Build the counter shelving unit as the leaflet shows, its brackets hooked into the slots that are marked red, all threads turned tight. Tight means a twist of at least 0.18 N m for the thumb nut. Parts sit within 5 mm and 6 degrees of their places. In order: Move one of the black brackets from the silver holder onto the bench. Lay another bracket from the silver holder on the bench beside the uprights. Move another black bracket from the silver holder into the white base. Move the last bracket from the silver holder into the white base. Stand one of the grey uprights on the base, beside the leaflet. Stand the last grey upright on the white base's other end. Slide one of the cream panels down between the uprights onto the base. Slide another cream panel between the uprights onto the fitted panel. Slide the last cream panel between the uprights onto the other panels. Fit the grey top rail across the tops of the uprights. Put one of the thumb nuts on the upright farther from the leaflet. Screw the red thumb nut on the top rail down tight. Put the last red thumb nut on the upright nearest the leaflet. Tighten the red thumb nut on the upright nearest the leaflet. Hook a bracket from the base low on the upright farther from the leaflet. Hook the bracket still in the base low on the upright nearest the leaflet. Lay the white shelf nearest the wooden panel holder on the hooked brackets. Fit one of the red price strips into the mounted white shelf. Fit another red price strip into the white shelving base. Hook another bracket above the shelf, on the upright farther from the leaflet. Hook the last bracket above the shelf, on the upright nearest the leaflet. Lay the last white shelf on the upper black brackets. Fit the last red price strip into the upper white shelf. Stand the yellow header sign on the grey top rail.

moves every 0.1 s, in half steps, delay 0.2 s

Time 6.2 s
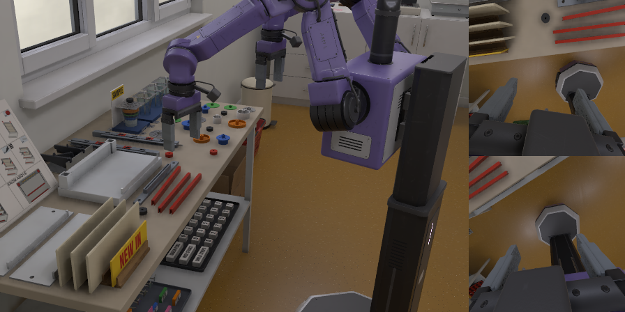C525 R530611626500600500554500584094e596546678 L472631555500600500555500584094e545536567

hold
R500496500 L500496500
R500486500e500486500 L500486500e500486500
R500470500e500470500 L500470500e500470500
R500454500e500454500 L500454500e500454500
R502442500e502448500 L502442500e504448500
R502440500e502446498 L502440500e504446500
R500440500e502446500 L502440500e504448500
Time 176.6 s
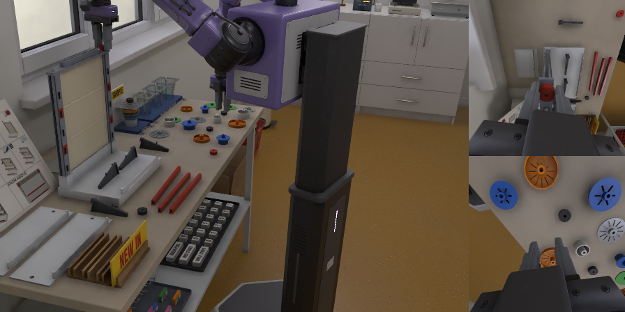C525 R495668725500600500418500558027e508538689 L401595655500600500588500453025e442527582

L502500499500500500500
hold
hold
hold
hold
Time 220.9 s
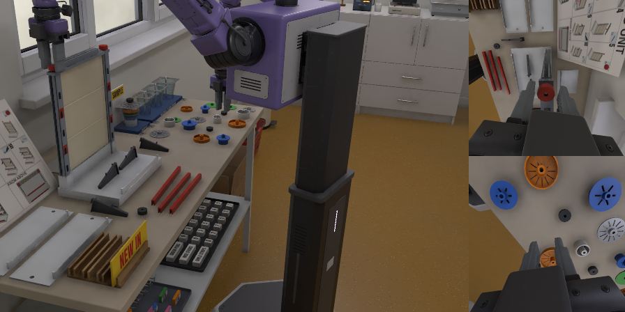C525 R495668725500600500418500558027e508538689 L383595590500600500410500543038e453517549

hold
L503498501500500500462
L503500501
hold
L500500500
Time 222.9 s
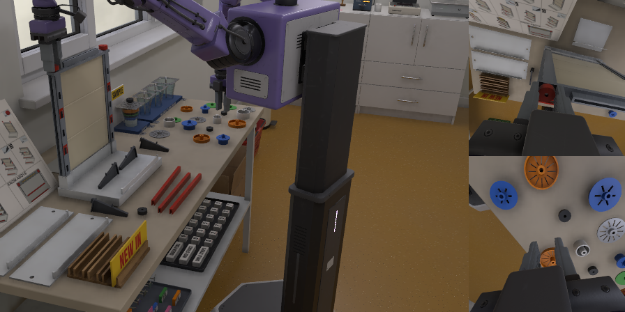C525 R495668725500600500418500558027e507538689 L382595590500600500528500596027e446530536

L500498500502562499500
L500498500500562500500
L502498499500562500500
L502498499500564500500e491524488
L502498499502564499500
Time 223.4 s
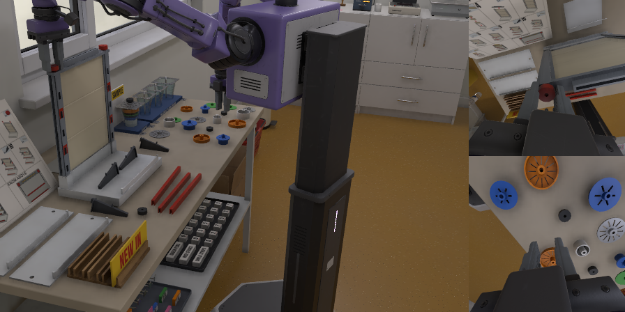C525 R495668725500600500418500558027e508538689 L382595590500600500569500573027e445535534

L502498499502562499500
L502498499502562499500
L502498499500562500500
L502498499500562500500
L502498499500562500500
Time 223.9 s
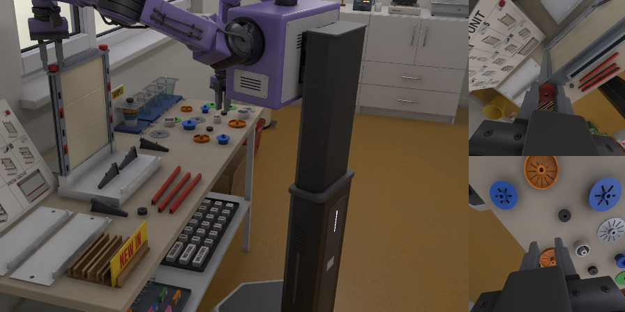C525 R495668725500600500418500558027e507538689 L382595590500600500595500532027e443539532

L502498499500564500500
L502498499500564500500e492520496
L502498499500564500500
L502498499502562499500
L500498500500562500500
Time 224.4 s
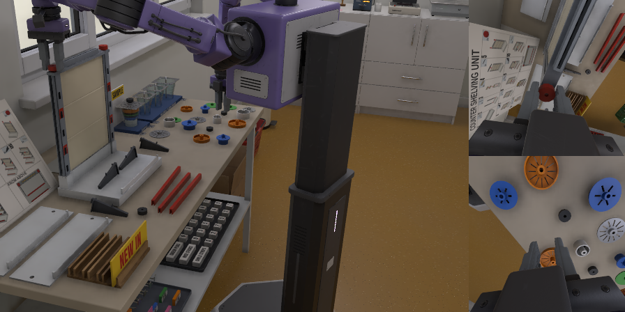C525 R495668725500600500418500558027e508538689 L383595590500600500599500485027e442542531

L500498500500562500500
L502498499500562500500
L502498499500562500500
L502498499500564500500
L502498499500564500500
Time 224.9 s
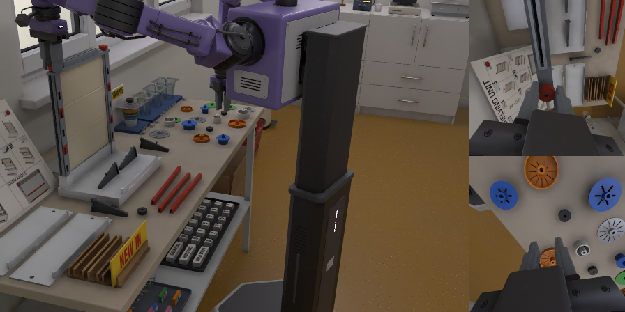C525 R495668725500600500418500558027e508538689 L383595590500600500581500441027e441545530

L502498499500562500500
L500498500500562500500
L500498500500562500500
L500498500502564499500e495516498
L502498499502564499500
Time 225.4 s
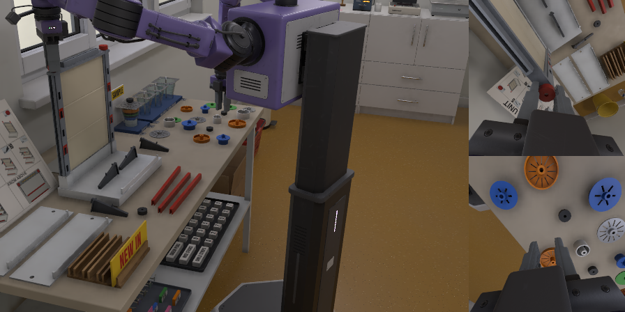C525 R495668725500600500418500558027e508538689 L382595590500600499545500411027e441547530

L502498499500562500500
L502498499500562500500
L502498499500562500500
L502498499502564499500
L502498499502562499500
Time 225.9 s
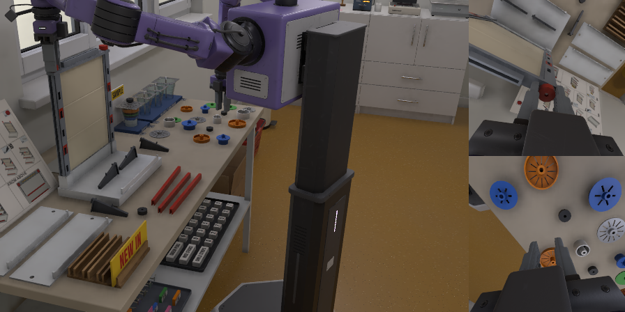C525 R495668725500600500418500558027e508538689 L382595590500600499498499400027e440550529

L502500499500490500500
hold
hold
hold
L500500500
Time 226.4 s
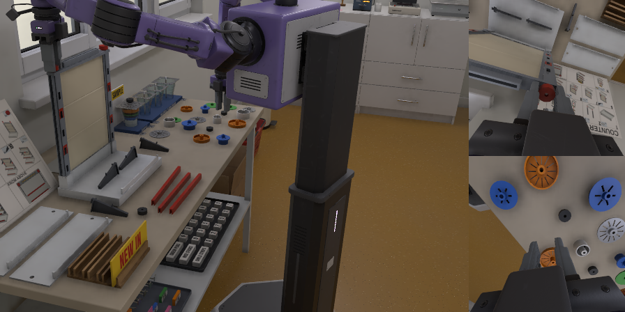C525 R495668725500600500418500558027e508538689 L383595590500600500487500401027e440550529

L500500500500502500500
L500500500500522500500
L500500500500538500500
L502500499500540500500
L502500499500530500500
hold
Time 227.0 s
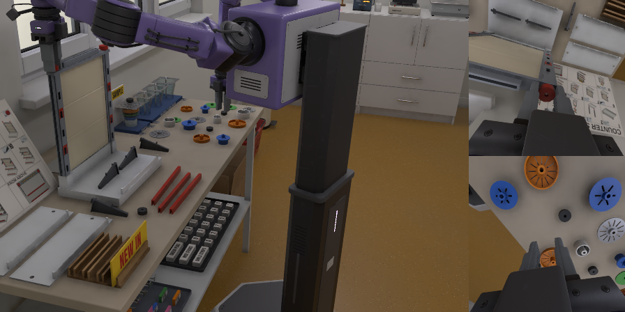C525 R495668725500600500418500558027e508538689 L382595590500600500478500402027e440550529

hold
hold
L500500500500504500500
L500500500500514500500
L500500500500524500500
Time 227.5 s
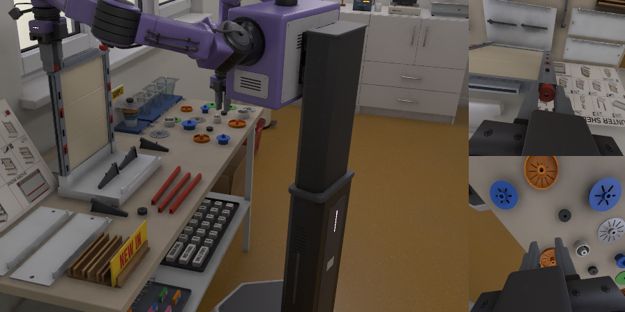C525 R495668725500600500418500558027e508538689 L383595590500600500466500406027e440551529

L500500500500522500500
L500500500500514500500
hold
hold
hold
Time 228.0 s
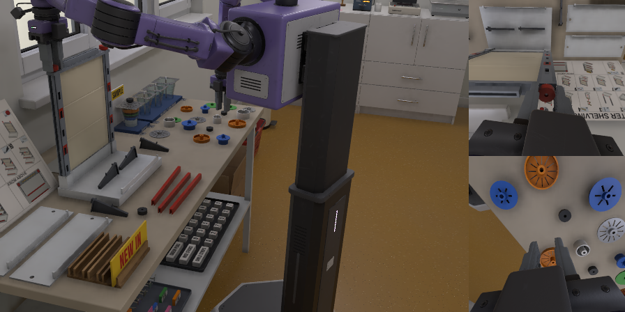C525 R495668725500600500418500558027e508538689 L383595590500600500456500410027e440551529

L500498500500518500500
L500498500500530500500
L500498500500528500500
hold
hold
hold
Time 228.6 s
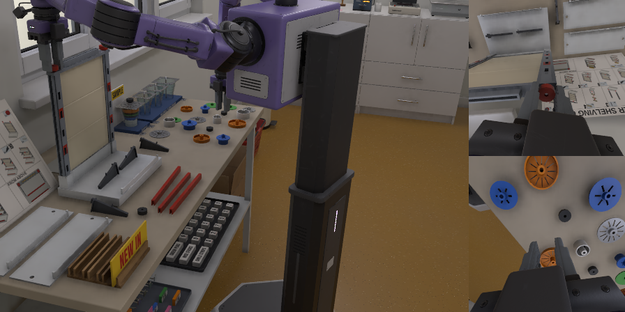C525 R495668725500600500418500558027e508538689 L382595590500600499445500416026e439551529

hold
hold
L502498499
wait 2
L502498499500522500500
L502498499500542500500
L502498499500550500500
L500498500500542500500
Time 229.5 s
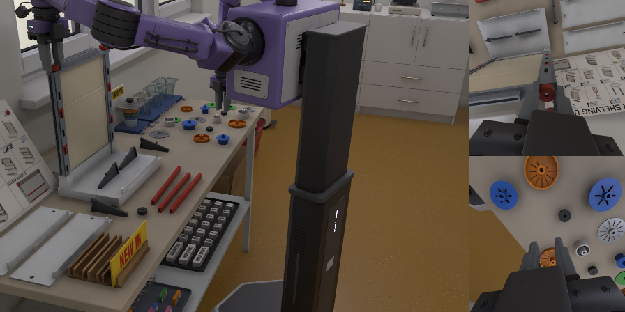C525 R495668725500600500418500558027e508538689 L383595590500600499438500421026e439552529

L500498500500528500500
hold
hold
hold
L500498500500502500521
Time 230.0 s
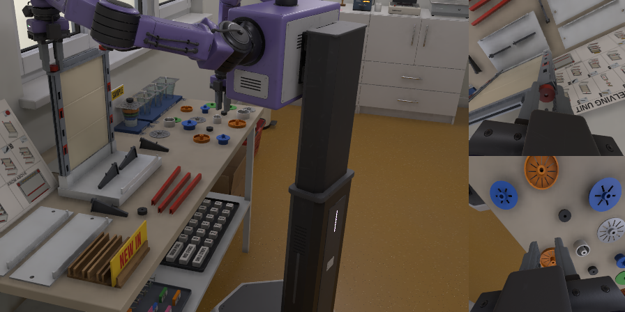C525 R495668725500600500418500558027e507538689 L383595590500600499422500437025e439552529

L500496500
hold
L503492501
L503468501
L508444505e502486506
L545440524
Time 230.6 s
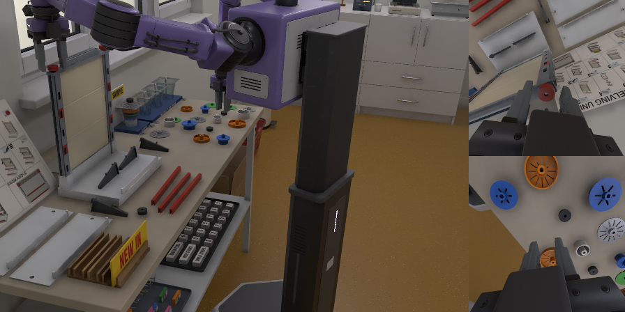C525 R495668725500600500418500558027e508538689 L382594590500600499422500438046e439552529

L587452547
L620468565
L628478570500498500500
L624496571501492497500
L615518570502484493500
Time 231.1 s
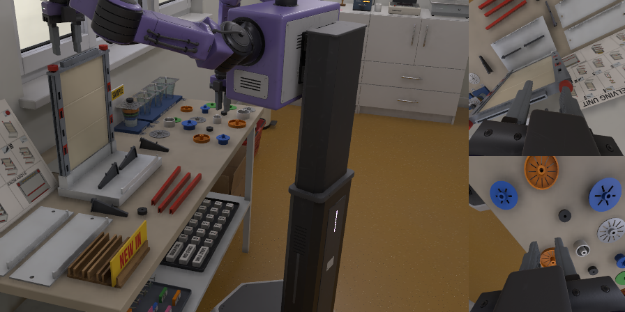C525 R495668725500600500418500558027e508538689 L394584596499600499422499438046e441548529

L603546573503464486500
L595570574505446479500e487498522
L587592575506432475500
L581606575507426474500
L576614574507426474500
